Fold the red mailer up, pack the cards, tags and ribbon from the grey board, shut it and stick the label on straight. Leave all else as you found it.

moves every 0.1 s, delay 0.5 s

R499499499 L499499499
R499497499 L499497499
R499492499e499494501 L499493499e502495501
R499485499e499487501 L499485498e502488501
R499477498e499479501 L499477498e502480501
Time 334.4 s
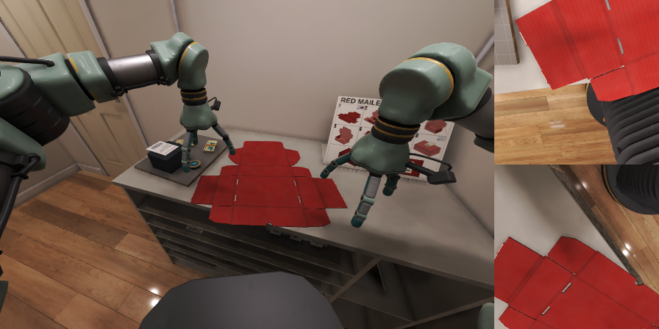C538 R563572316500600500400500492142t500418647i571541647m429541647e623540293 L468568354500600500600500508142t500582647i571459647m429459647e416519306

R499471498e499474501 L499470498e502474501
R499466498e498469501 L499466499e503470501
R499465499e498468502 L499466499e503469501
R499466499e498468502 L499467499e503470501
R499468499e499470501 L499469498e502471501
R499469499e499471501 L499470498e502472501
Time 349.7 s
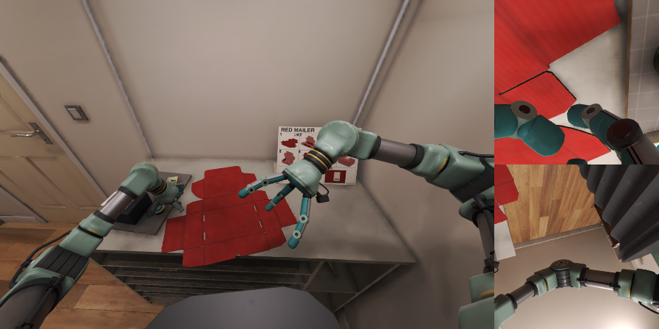C538 R510581310429557458488432428142t500418647i571541647m429541647e615554304 L425644367514595529403520483009t500500647i517491609m483491609e392603285

R479523553502530513500e489524505
R486535556502532507500e488524505
R493548558501533500500e489524504
R501560556501533494500e489525503
R508571551500532487500
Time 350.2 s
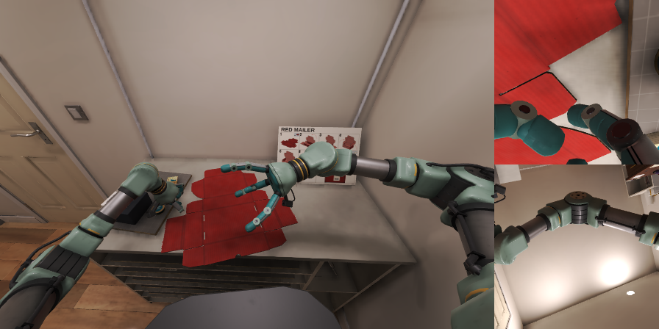C538 R493578321406523473504430428142t500418647i571541647m429541647e611562306 L425644367515595529403520483009t500500647i517491609m483491609e392603284

R516581545500531481500e487524503
R522584540501528475500e486521504
R527583538502525469500e483519506
R530574539504520465500e480514509
R531560540506515462500e477507513
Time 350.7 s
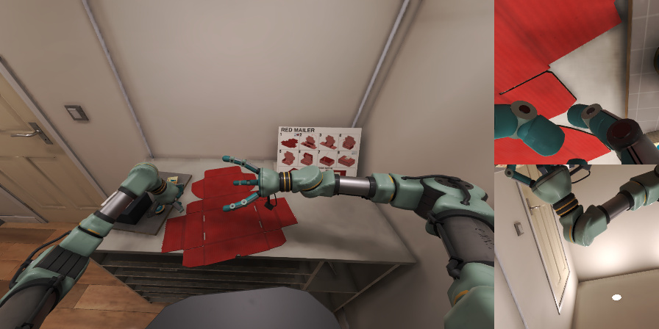C538 R487592345402513514480432430142t500418647i571541647m429541647e608571308 L425644367515595529403520483009t500500647i517491609m483491609e392603285

R529543541507510461500e474501516
R525529539506504461500e471496518
R522518536504500462500e469493519
R520512529501496463500e468491519
R518509521498492464500e470491517
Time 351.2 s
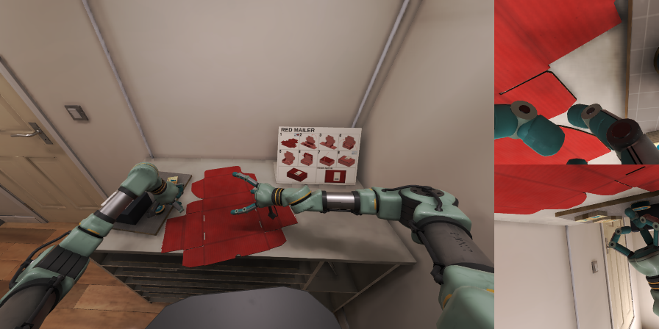C538 R495625364423542549436448444142t500418647i571541647m429541647e603579309 L425644367514595529403520483009t500500647i517491609m483491609e392603285

R516506513495489465500e470490516
R513503506492486468500e470490515
R510501500490483470500e470490514
R507498496488481473500e471491512
R503495491486478476500e469492512
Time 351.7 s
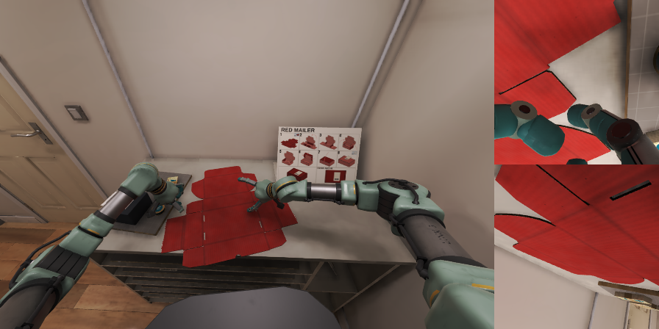C538 R506640380456569557416492446142t500418647i571541647m429541647e593579315 L425644367514595529403520483009t500500647i517491609m483491609e392603284

R498492489485476479500e468493511
R492490487485474482500e466496510
R486489487487473484500e464501508
R479489488488472487500e460504507
R474490490490472490500e457507506
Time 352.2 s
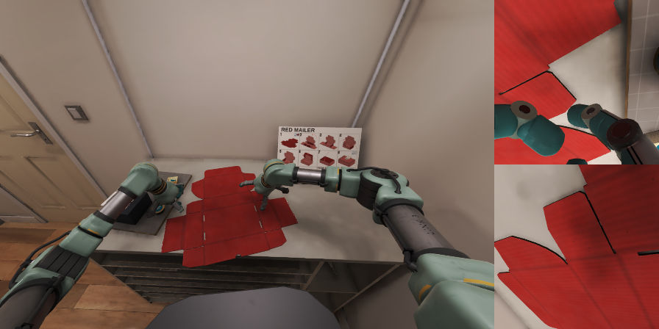C538 R512642383482588544431520430142t500418647i571541647m429541647e582575321 L425644367515595529403520483009t500500647i517491609m483491609e392603284

R470493491491473492500e455511503
R470495490492475494500e455513502
R471498489493478495500e457515499
R474499489494480496500e461514498
R477501489494483497500e464513496
